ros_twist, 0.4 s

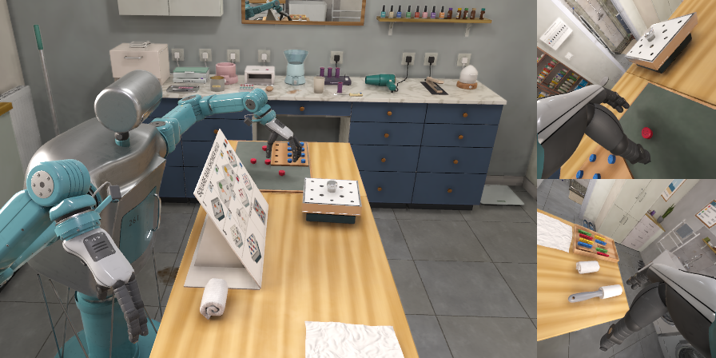R 465 -553 1072, 0 0 -100, 87 -50 0, 96, tips 15 -12 123, 21 106 124, 4 106 125. L 485 473 915, 1 0 -100, -100 1 -1, 85, tips 15 4 124, 24 -94 126, 6 -97 125. Base. Camera 836 -1047 1588, -23 87 -44, 97 26 1

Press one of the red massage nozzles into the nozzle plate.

right_twist: {linear: {x: 0.000, y: 0.000, z: 0.000}, angular: {x: 0.00, y: 0.00, z: 0.00}}
right_gripper: {position: 0.096}
right_thumb: {thumb_x: 0.000, thumb_y: 0.000, thumb_z: 0.000}
right_index: {index_x: 0.000, index_y: 0.000, index_z: 0.000}
right_middle: {middle_x: 0.000, middle_y: 0.000, middle_z: 0.000}
left_twist: {linear: {x: 0.000, y: -0.002, z: -0.041}, angular: {x: 0.00, y: 0.00, z: 0.48}}
left_gripper: {position: 0.051}
left_thumb: {thumb_x: 0.000, thumb_y: -0.039, thumb_z: 0.000}
left_index: {index_x: 0.000, index_y: 0.033, index_z: 0.000}
left_middle: {middle_x: 0.000, middle_y: 0.038, middle_z: 0.000}
cmd_vel: {linear: {x: 0.000, y: 0.000}, angular: {z: 0.000}}
